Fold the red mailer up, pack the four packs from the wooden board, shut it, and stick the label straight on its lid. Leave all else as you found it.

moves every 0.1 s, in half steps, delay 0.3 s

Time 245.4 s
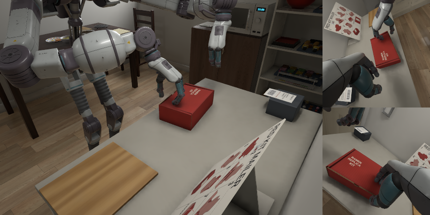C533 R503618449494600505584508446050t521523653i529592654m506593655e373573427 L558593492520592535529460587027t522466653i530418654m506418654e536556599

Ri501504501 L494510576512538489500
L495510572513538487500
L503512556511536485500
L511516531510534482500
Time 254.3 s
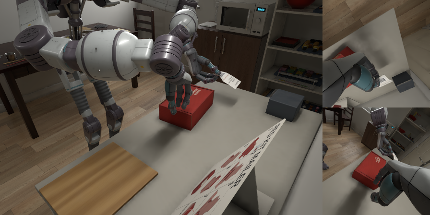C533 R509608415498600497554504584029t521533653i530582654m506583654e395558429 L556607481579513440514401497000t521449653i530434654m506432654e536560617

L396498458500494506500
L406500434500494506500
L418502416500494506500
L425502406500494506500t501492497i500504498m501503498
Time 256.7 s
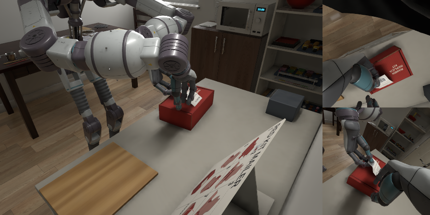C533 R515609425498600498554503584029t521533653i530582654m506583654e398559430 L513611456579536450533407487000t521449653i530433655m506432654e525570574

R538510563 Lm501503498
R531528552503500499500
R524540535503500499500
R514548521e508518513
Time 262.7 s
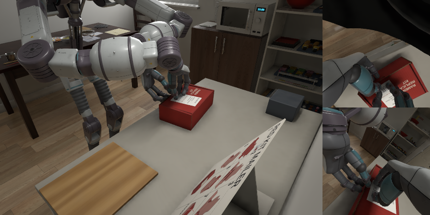C533 R513619457501600501554499584025t519536652i529580654m506582654e391570432 L502622462576542451536409477016t521460653i530424655m506423654e523574574

R485454482502502501500t502491502i500508501m500507501 L496472577t500508500i500493500m500492500
R471436461502508501500t501484501i500515500m500514500 L516462600t500511500i500490500m500490500
R453444445500512500500t500484500i500515500m500514500 L536462602t500509500i500491500m500491500
R441466430500516500500e432478469 L546468603
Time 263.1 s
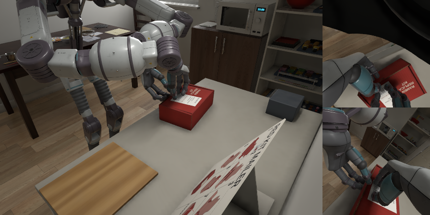C533 R512617456500600501554499584028t521535653i529582654m506583654e390570432 L502621467576543451536410477020t521462653i530422655m506422654e524574576

R441474424500520500500m500504500 L550470598
R443476423499520502500 L553470597503500499500
R443476425501520503500 L554470598
R442472426499520502500 L554470600
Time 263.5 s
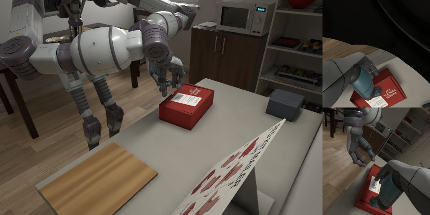C533 R502606444501600500562499579059t521519653i529598655m506598654e380566426 L509612487576542450536409478040t521472653i530412655m506411654e531569595

R441474428499520502500e434476483 L547470593
R441474428499520502500 L528482562
R445476430499520502500
R465488453
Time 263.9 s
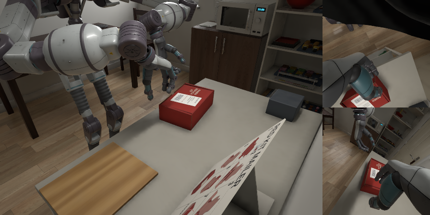C533 R491601428500600500573500569060t521518653i529598655m506598654e366562422 L520606507576542450535409477041t521472653i530411655m506411654e535561619

R488498479 L502504494
hold
hold
hold
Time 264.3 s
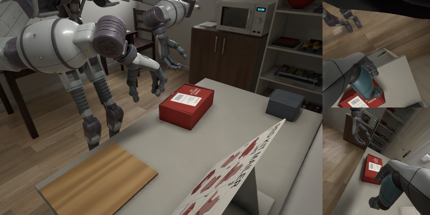C533 R481596417500600500580500561060t521518653i529598655m506598654e355558419 L522604512576542450535409477041t521472653i530411655m506411654e535558629

hold
L496502501
L496502501
hold
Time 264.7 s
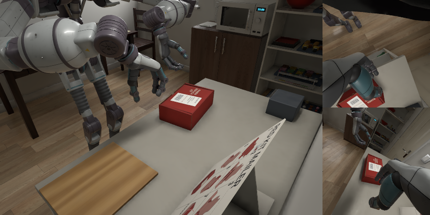C533 R482596417499600500579501561060t521518653i529598655m506598654e355558419 L523604513576542451535409477041t521472653i530411655m506411654e535558628

hold
hold
R498502499
hold
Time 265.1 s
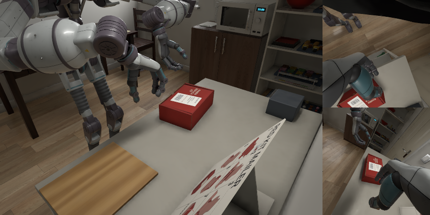C533 R482596417499600500579501561060t521518653i529598655m506598654e355558419 L522604513576542451535409477041t521472653i530411655m506411654e535558628

hold
hold
hold
hold
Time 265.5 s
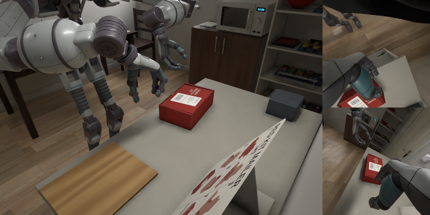C533 R481596417499600500579501561060t521518653i529598655m506598654e355558419 L522604513576542451535409477041t521472653i530411655m506411654e535558628

hold
hold
hold
hold
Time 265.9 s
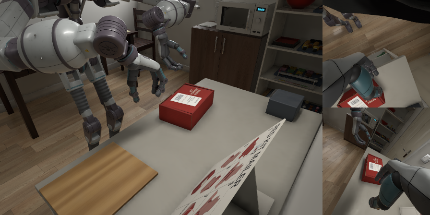C533 R481596417499600500579501561060t521518653i529598655m506598654e355558419 L522604513576542451535409477041t521472653i530411655m506411654e535558628

hold
hold
hold
hold
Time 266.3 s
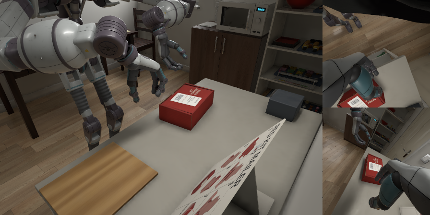C533 R481596417499600500579501561060t521518653i529598655m506598654e355558419 L522604513576542451535409477041t521472653i530411655m506411654e535558628

done
